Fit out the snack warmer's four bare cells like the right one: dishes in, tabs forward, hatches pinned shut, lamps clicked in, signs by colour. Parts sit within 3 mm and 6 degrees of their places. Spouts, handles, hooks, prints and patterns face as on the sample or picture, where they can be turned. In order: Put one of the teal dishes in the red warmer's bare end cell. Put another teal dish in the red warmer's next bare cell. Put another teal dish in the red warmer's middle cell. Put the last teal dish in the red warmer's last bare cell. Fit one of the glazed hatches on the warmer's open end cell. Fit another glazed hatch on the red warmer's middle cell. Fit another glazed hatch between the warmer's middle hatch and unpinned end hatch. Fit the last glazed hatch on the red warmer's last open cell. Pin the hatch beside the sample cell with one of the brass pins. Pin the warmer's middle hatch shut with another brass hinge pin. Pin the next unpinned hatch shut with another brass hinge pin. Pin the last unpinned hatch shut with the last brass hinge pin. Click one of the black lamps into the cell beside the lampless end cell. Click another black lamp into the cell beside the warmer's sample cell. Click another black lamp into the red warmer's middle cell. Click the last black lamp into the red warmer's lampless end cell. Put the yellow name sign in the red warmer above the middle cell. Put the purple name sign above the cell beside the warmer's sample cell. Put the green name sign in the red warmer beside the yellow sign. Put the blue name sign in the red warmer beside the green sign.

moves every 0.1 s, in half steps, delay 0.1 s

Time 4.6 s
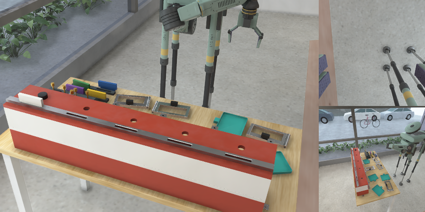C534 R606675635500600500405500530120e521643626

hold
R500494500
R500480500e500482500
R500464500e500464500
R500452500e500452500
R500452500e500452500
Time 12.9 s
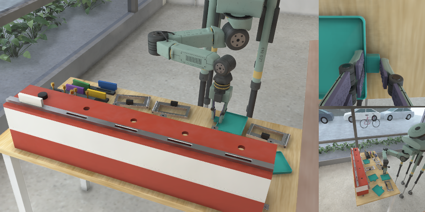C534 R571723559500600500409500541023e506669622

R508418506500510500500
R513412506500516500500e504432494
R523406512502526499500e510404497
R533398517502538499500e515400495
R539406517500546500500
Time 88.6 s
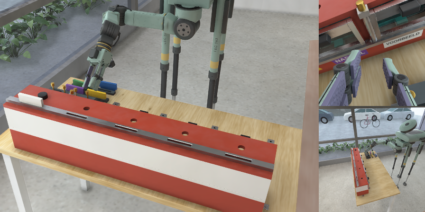C534 R436686559473568432424528558034e454662689

R408516591537544452500
R410514590538546456500
R408514591540550460500
R408514591541552466500
R411516588541552470500
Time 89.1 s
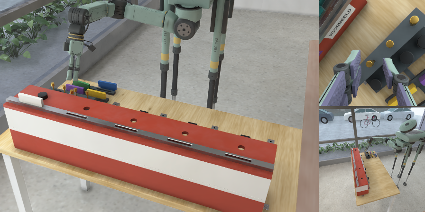C534 R413690582487593465467529590034e454652685

R425514575537544477500
R436510563533538485500
R457506543525526492500
R471504528516516497500
R485504513508508499500
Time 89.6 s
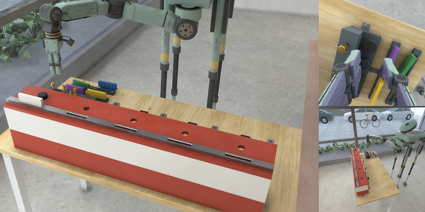C534 R395692600500600496505504600034e453646670

hold
hold
hold
B502502499
B507507495
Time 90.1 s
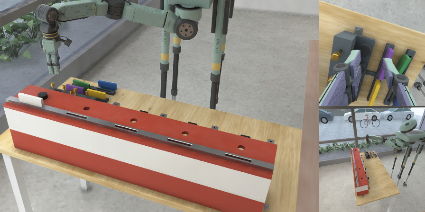C534 R393693602500600500509500600034e453646668

B513513489
B520520484
B526527479
B531531475
B536536471
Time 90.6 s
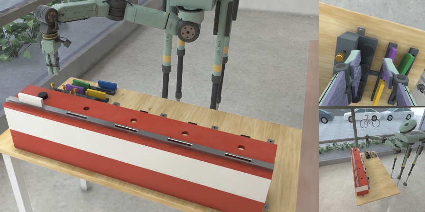C534 R393693599500600500513500599034e456646663

B540539469
B542541468
B542541467
B541540468
B540538469
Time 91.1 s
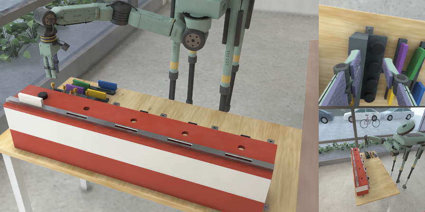C534 R393693592500600500524500597034e462646649

B537536471
B533533473
B528528477
B522522482
B515515488
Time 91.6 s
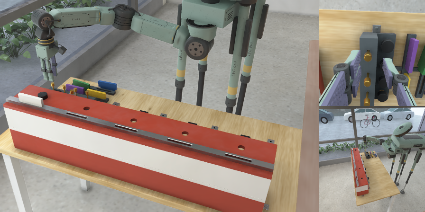C534 R392693587500600500534500594034e467646636

B509509493
hold
hold
hold
hold
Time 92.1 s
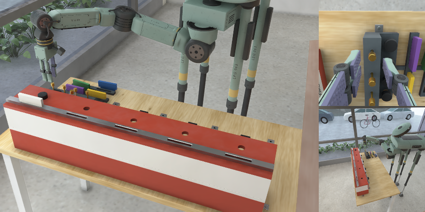C534 R392693585500600500536500593034e467646632

hold
R502508499
R502516499
R502528499
R502534499
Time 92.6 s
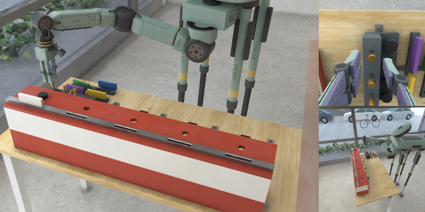C534 R392695585500600500536500593034e467646633

R502532499
R500522500500500500466
R500514500
hold
hold
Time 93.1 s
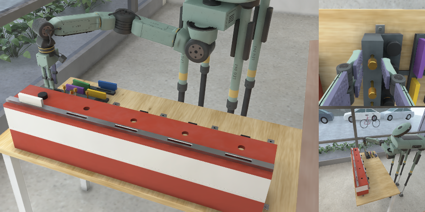C534 R392701585500600500536500593025e467650634

hold
R500500500
hold
hold
hold
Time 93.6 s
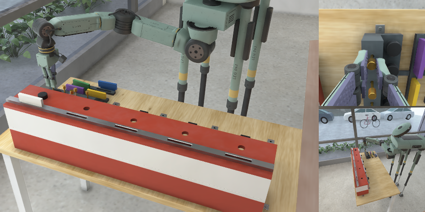C534 R392701585500600500536500593012e467650634

R500486500
R500470500
R500446500
R500428500
R500412500
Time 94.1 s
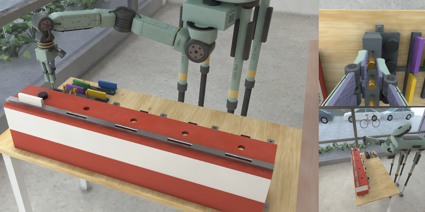C534 R392693585500600500536500593012e467647633

R502410499
R510416490500494500500
R523428480500486500500
R541438460500474500500
R560448445502466499500
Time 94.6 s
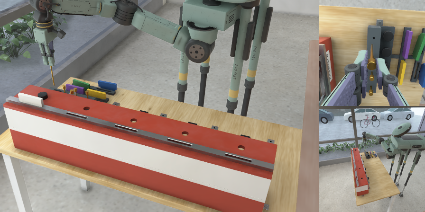C534 R395672582500600500530500595012e469637628

R577452428500456500500
R589458421499448498500
R594464417499444498500
R594468414499444498500
R594468414501444497500
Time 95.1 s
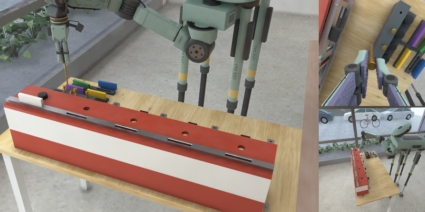C534 R417661563499600500486500599012e472630628

R596466413501444497500
R596466411500444500500
R595468412500444500500
R594468414499444498500
R596468413499442498500e502482438
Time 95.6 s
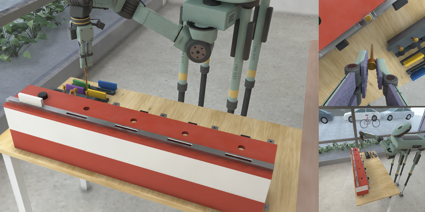C534 R441653540499600501441499580012e471626619

R596470413499444498500e504482435
R591474417499446498500
R576482430499454498500
R563492443500464500500
R542504462500476500500
